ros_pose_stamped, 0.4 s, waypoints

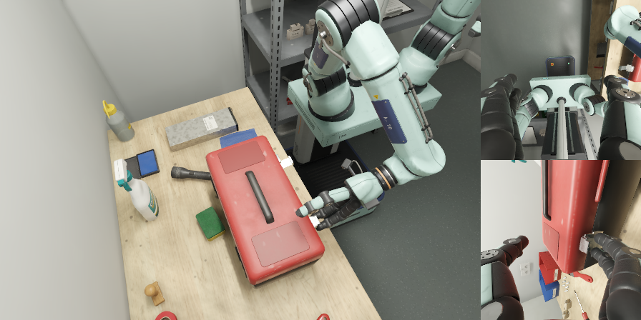R 488 -491 198, -2 -90 -44, -3 45 -89, 121, tips 0 -72 177, 15 71 178, -15 71 178. L 368 -20 542, 0 0 -100, 0 -100 0, 152, tips 0 92 177, 15 -91 178, -15 -91 178. Camera 715 -716 897, -55 13 -83, 34 94 -8
right_pose: {position: {x: 0.4880, y: -0.4908, z: 0.1977}, orientation: {x: 0.010, y: -0.850, z: 0.527, w: 0.016}}
right_gripper: {position: 0.1206}
right_thumb: {thumb_x: 0.0000, thumb_y: -0.0721, thumb_z: 0.1768}
right_index: {index_x: 0.0152, index_y: 0.0710, index_z: 0.1782}
right_middle: {middle_x: -0.0152, middle_y: 0.0709, middle_z: 0.1779}
left_pose: {position: {x: 0.3676, y: -0.0197, z: 0.5423}, orientation: {x: 1.000, y: 0.000, z: 0.000, w: 0.000}}
left_gripper: {position: 0.1523}
left_thumb: {thumb_x: 0.0000, thumb_y: 0.0921, thumb_z: 0.1766}
left_index: {index_x: 0.0152, index_y: -0.0906, index_z: 0.1780}
left_middle: {middle_x: -0.0152, middle_y: -0.0906, middle_z: 0.1780}

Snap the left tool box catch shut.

right_pose: {position: {x: 0.4803, y: -0.4837, z: 0.1953}, orientation: {x: 0.002, y: -0.850, z: 0.527, w: 0.020}}
right_thumb: {thumb_x: 0.0000, thumb_y: -0.0723, thumb_z: 0.1768}
right_index: {index_x: 0.0152, index_y: 0.0710, index_z: 0.1783}
right_middle: {middle_x: -0.0152, middle_y: 0.0708, middle_z: 0.1781}
left_pose: {position: {x: 0.3678, y: -0.0198, z: 0.5423}, orientation: {x: 1.000, y: 0.000, z: 0.000, w: 0.000}}
